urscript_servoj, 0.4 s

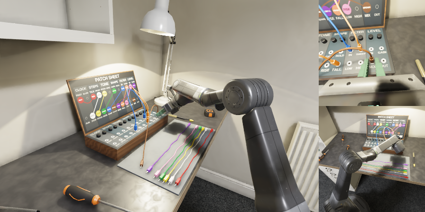R joints 9 44 47 33 52 -49, 812 -75 817, 66 33 -67, 46 -89 1, 17. Torso joints 135. Camera 66 427 1183, 78 -52 -33, -54 -84 5
servoj([0.1555, 0.7634, 0.8245, 0.5788, 0.9127, -0.8507])
rq_move(216)
set_torso([0.135])

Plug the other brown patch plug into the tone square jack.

servoj([0.1710, 0.7133, 0.8565, 0.5718, 0.9401, -0.8389])
